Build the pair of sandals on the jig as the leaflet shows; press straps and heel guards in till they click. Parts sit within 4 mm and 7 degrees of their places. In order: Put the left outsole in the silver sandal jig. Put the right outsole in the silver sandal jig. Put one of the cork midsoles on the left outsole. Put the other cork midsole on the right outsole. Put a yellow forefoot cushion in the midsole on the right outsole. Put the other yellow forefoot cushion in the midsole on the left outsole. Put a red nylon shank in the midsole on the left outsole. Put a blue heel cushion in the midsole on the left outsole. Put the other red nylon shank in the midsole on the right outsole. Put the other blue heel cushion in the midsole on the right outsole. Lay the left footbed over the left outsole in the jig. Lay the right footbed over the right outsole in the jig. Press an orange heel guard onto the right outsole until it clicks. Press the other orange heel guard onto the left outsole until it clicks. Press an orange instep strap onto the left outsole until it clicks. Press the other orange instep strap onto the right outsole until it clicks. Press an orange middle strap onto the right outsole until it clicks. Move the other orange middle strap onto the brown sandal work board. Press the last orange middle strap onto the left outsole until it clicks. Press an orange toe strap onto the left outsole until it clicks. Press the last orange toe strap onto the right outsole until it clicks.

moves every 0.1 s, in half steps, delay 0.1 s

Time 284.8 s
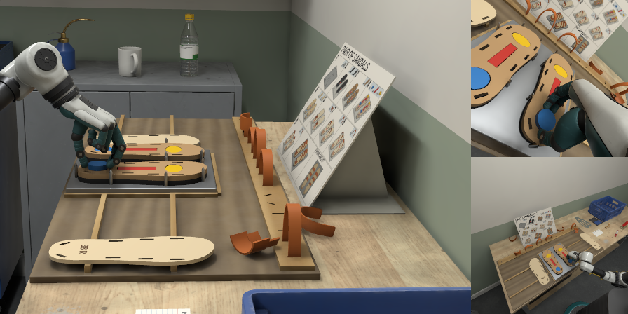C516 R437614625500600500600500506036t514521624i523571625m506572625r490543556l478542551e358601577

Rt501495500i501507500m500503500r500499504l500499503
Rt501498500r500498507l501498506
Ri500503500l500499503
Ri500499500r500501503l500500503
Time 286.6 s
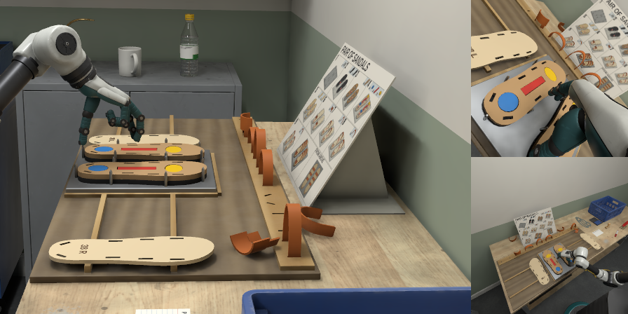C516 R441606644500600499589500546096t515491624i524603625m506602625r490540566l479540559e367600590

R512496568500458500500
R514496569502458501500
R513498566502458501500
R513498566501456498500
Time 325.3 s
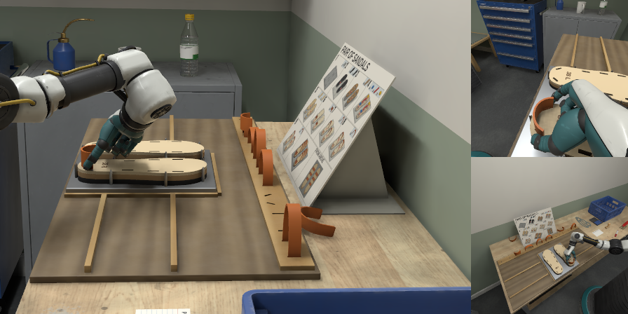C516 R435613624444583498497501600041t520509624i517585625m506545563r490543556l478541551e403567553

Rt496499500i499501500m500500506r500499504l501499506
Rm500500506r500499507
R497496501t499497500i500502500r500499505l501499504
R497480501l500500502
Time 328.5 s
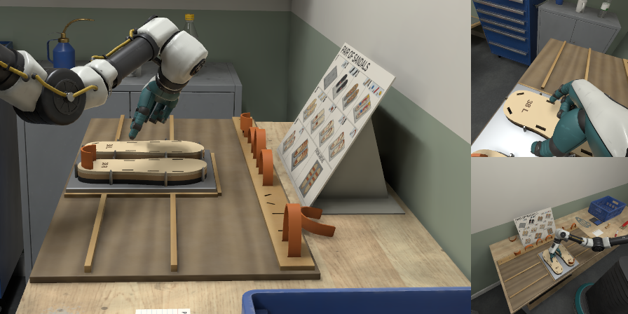C516 R451605659455589489487506599052t516501624i515592625m506544574r490540566l479539559e425571581

B543491583
B541491581
B540491579
B539491575
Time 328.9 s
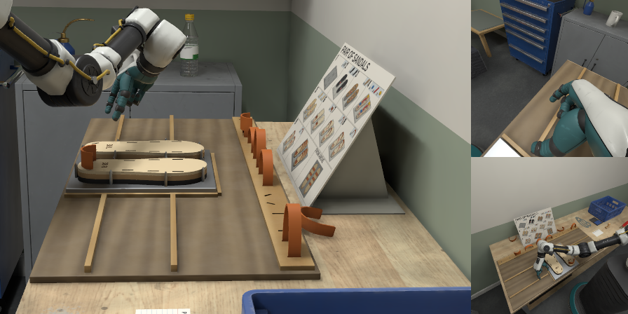C516 R433605696459589479464506593052t516501624i515592625m506544574r490540566l479539559e426571614

B535492569
B531493560
B527493552
B522494543
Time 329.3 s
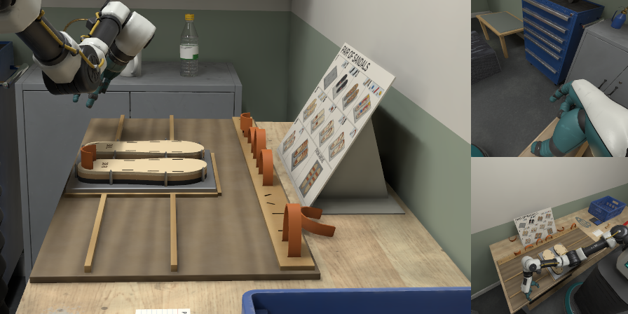C516 R411605724464589471446506584052t516501624i515592625m506544574r490540566l479539559e421571642

B516496532
B510497521
B505498510
hold
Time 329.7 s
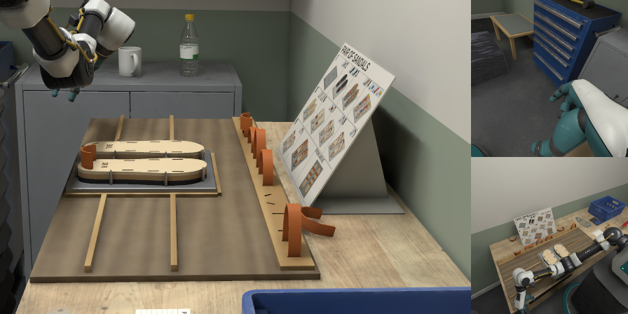C516 R398605736468589467438506578052t516501624i515592625m506544574r490540566l479539559e416571655

R500496496
hold
hold
hold
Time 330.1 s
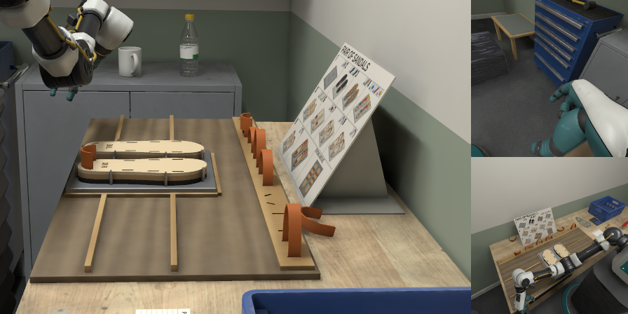C516 R397605736468589468438506578052t516501624i515592625m506544574r490540566l479539559e416571656

hold
hold
hold
R528494491503504495500
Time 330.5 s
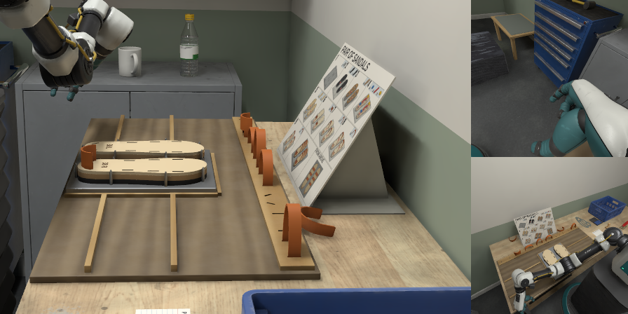C516 R397605736468589467438506578052t516501624i515592625m506544574r490540566l479539559e416571656

R559494488505508489500
R593494482508512484500
R607494480509516482500
R617492478510516478500
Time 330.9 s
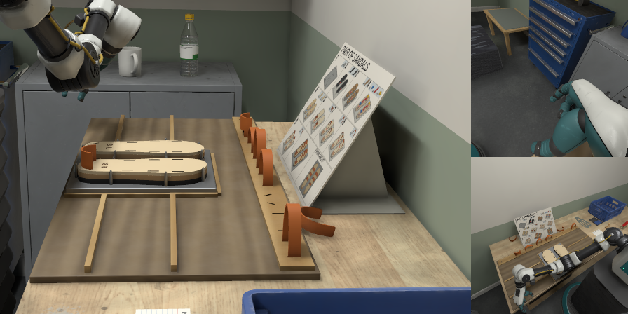C516 R407605735472592471441507581052t516501624i515592625m506544574r490540566l479539559e421573653

R617492478510516478500
R617492478510516478500
R617494478509516480500
R619494479510518478500
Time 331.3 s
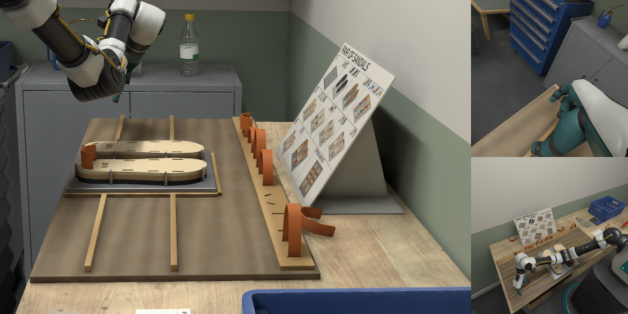C516 R430604732482596480452509587052t516501624i515592625m506544574r490540566l479539559e434575646

R617494478509516477500
R615492477509516477500
R615492477510516478500
R615494477509516480500
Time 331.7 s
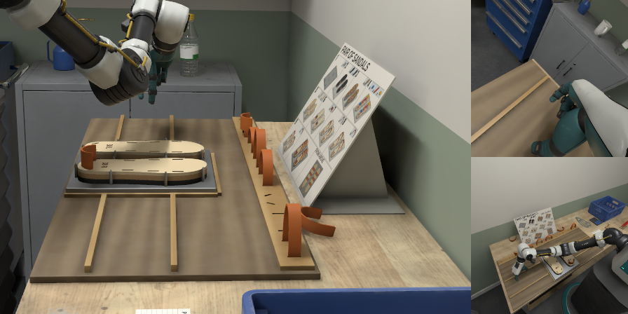C516 R454604729494599488463509592052t516501624i515592625m506544574r490540566l479539559e447574639

R617494478510516478500
R616494480510516478500
R617494478510518478500
R617494478510518478500
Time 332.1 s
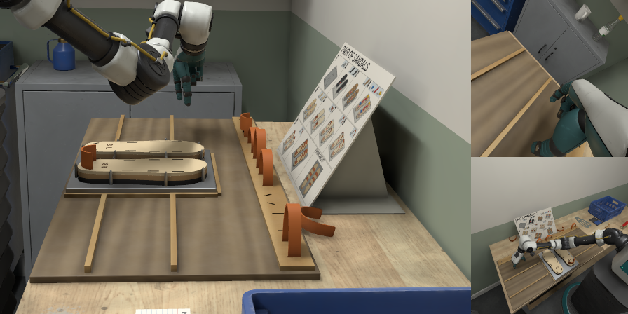C516 R477603726506600495474507596052t516501624i515592625m506544574r490540566l479539559e457571632

R617494478510518478500
R613494481510516478500
R611494480510516478500
R590496483509512482500
